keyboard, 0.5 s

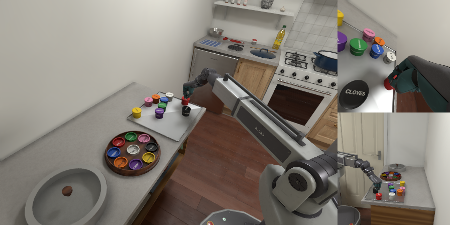R 171 623 1012, 0 100 0, -68 -1 74, 0, tips 16 48 120, 24 55 121, 6 47 121, -8 28 64, -17 31 57. Camera 1565, 5 60 80, 100 -9 0

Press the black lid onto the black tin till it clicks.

> a2 f4 s73 thumb -2 -14 6 index 2 7 2 middle 0 8 4 ring -1 1 -1 little 1 0 0
